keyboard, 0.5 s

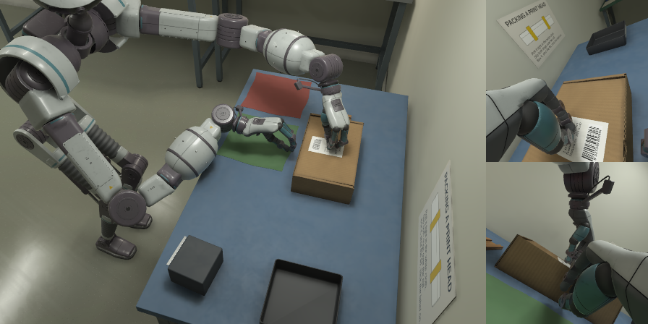R 158 1042 1038, 65 73 -21, 69 -68 -23, 5, tips 21 45 153, 30 71 155, 6 71 154. L 294 985 993, 2 100 -7, -39 7 92, 0, tips 21 -51 152, 30 -64 154, 6 -63 153. Base. Camera 1939, 0 74 68, 100 0 0

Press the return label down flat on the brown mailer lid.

R> x1 L> d17 s5
